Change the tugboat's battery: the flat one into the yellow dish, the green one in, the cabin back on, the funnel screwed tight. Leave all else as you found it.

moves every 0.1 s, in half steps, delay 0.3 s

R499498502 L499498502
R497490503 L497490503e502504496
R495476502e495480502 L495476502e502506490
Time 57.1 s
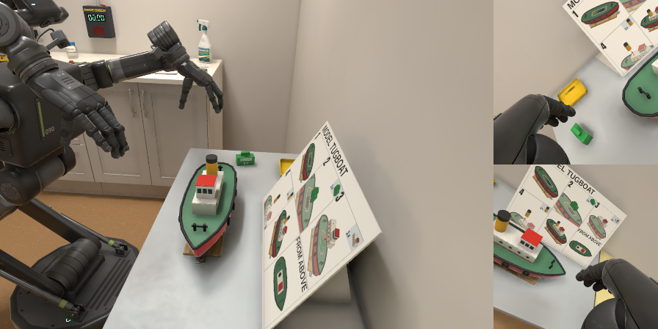C530 R431566384500600500599500483096t515488623i521606624m504606625r487607622l472604602e334525360 L467581484500600500401500517096t515512623i521394624m504394625r487393622l472396602e431559562

R492456503499500497500e491460505 L495456502499500497500e500500485
R494444504e492446508 L495444502e497490481
R497438503e496440509 L497440503e496484479
R499446502e499442508 L499448502e493480480
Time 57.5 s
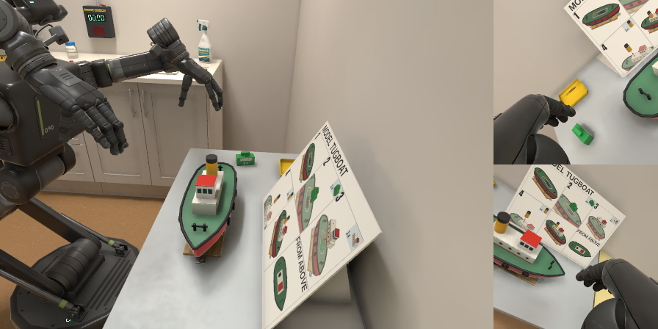C530 R431562384500600500599500483096t515488623i521606624m504606625r487607622l472604602e333521361 L467577484500600500402500517096t515512623i521394624m504394625r487393622l472396602e432560561

R501452503e500444506 L501454503e491478485
R501454503e500444506 L499456502e491476485
R499454502e500444506 L499456502e492478484
R499458502e500446506 L499460502e492482484
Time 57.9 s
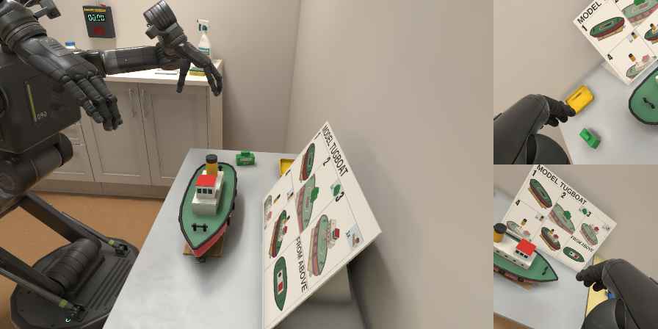C530 R431551384501600500598499483096t515488623i521606624m504606625r487607622l472604602e332510363 L467566484501600500401501517096t515512623i521394624m504394625r487393622l472396602e430555557

R501470503500500500500e503450503 L501470503500500500500e492490484
R502486501 L501488503e496506483
R501498503499500502500 Le500512489
R499502502
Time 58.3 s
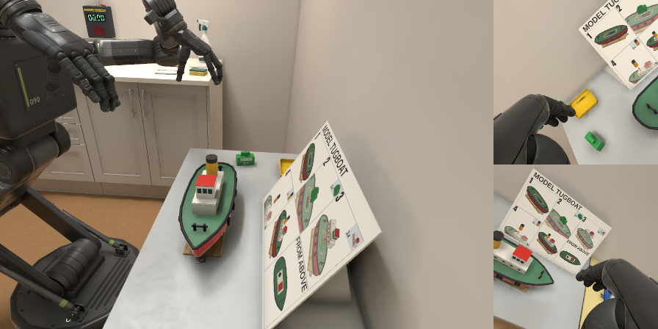C530 R431543384500600500599500483096t515488623i521606624m504606625r487607622l472604602e332499364 L467558484501600500401501517096t515512623i521394624m504394625r487393622l472396602e429552554

R499494502500500500500 L499494502500500500500
hold
hold
B502499499
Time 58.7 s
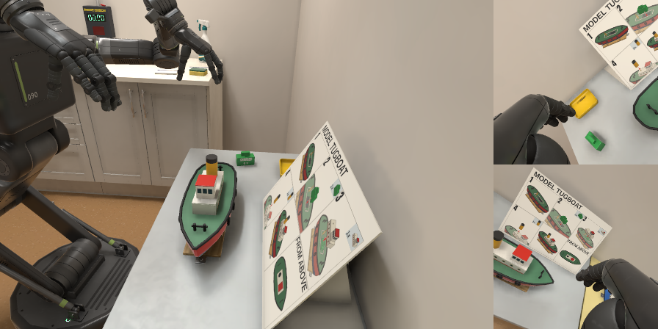C530 R432543384499600500599501483096t515488623i521606624m504606625r487607622l472604602e333498364 L468559484500600500401500517096t515512623i521394624m504394625r487393622l472396602e429553553

B510496495
B521491489
B533486483
B543481478
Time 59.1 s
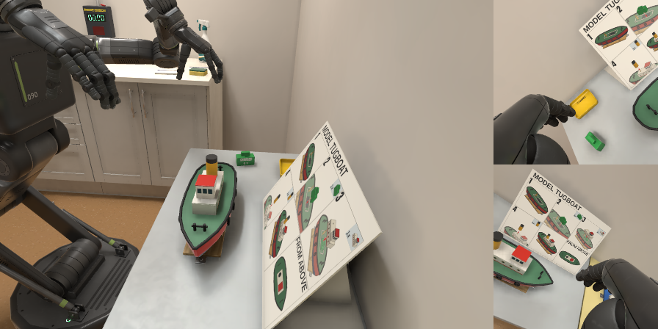C530 R431542383500600500598500482096t515488623i521606624m504606625r487607622l472604602e333498363 L468558483500600500402500518096t515512623i521394624m504394625r487393622l472396602e430553551

B552477474
B557475471
B560474470
B558474470
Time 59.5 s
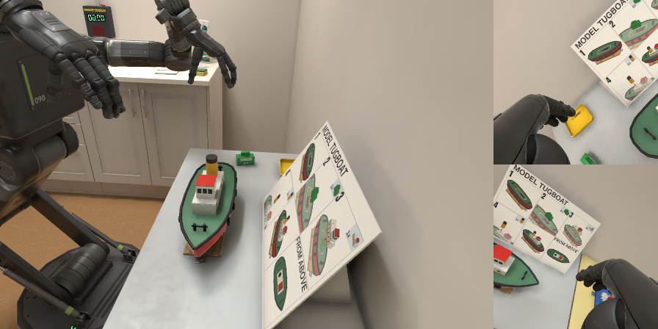C530 R441543368500600500597500477096t515488623i521606624m504606625r487607622l472604602e341498353 L483558465500600500403500523096t515512623i521394624m504394625r487393622l472396602e449553535

B555475471
B550478474
B543482478
B532486484
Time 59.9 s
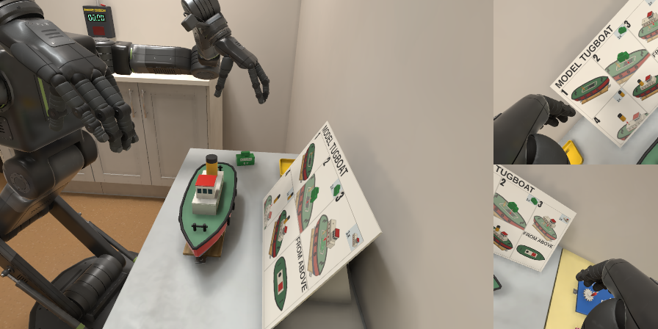C530 R453543343499600500595501468096t515488623i521606624m504606625r487607622l472604602e351498338 L503559436500600500405500532096t515512623i521394624m504394625r487393622l472396602e474553510

B520491490
hold
hold
hold
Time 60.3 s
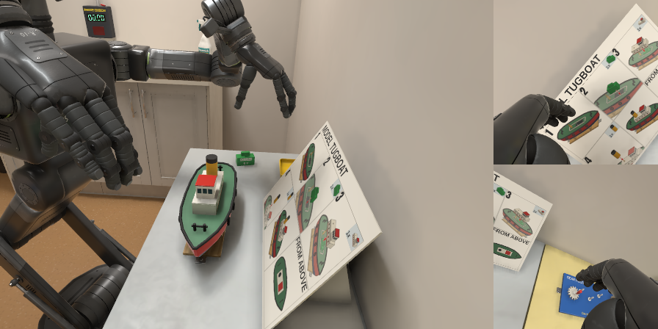C530 R459543328499600501593501464096t515488623i521606624m504606625r487607622l472604602e356498328 L514559419500600500407500536096t515512623i521394624m504394625r487393622l472396602e488553495

hold
hold
hold
hold
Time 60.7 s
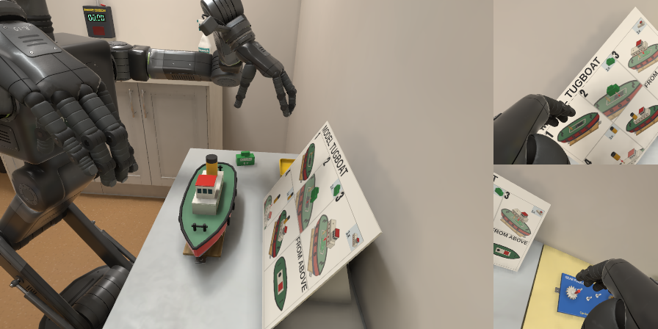C530 R457542330500600500593500464096t515488623i521606624m504606625r487607622l472604602e357498328 L512558420500600500407500536096t515512623i521394624m504394625r487393622l472396602e488553495

hold
hold
hold
hold
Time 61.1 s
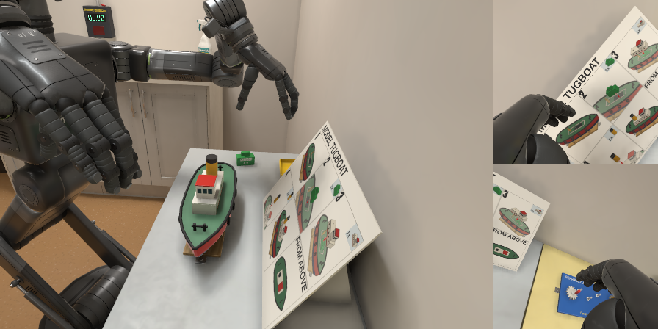C530 R458543328500600500593500464096t515488623i521606624m504606625r487607622l472604602e357498328 L513558419500600500407500536096t515512623i521394624m504394625r487393622l472396602e489553494

hold
R498498504505502498500
R497498507513506495500
R495496513522510490500e483508495
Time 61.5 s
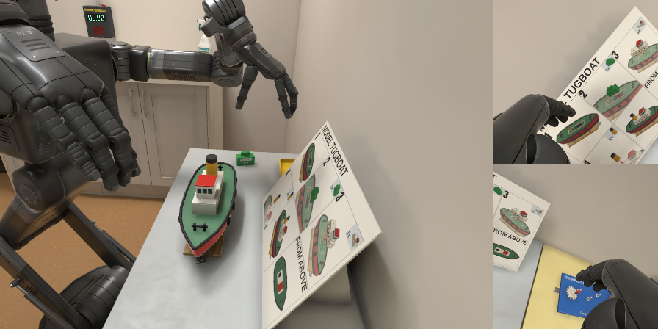C530 R458543329500600500593500464096t515488623i521606624m504606625r487607622l472604602e357498328 L513558419500600500407500536096t515512623i521394624m504394625r487393622l472396602e489553494

R494496515531514487500e476510496
R492494518539518484500e470516494
R493492521552520480500e466526488
R496484524561524478500e460532486
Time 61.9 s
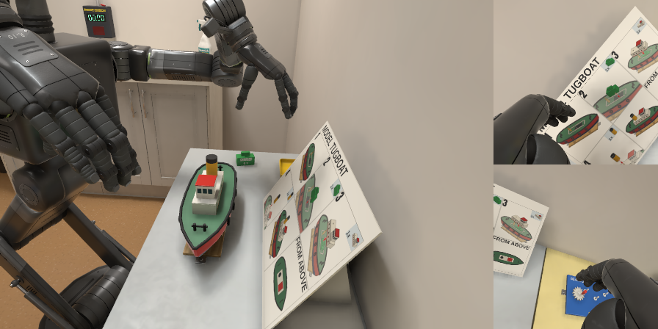C530 R458543331506599514591500458096t515488623i521606624m504606625r487607622l472604602e354499327 L513558419500600500407500536096t515512623i521394624m504394625r487393622l472396602e488553494

R499476523571528475500e459536485
R500468522581532473500e458544482
R500458520591534473500e456552482
R501450513600534472500e458560481
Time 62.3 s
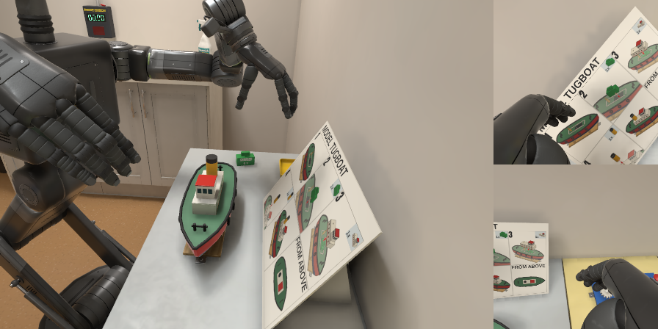C530 R458540336525584549583507445096t515488623i521606624m504606625r487607622l472604602e347505325 L513558419500600500407500536096t515512623i521394624m504394625r487393622l472396602e489553494

R504444502612536475500e461568479
R505440489620534478500e468574478
R506442476631532481500e477580477
R506450464639528484500e484586476
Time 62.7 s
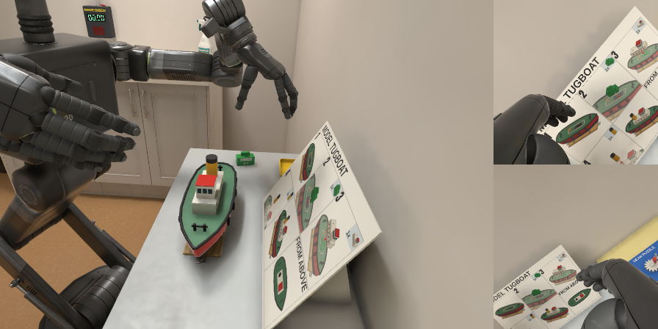C530 R460529339553530579572533439096t515488623i521606624m504606625r487607622l472604602e338517321 L513558419500600500407500536096t515512623i521394624m504394625r487393622l472396602e489553494

R509466452644524488500e492588477
R515490448649520497500e507592477
R525516450652512505500e520588478
R538542461656506511500e534582480
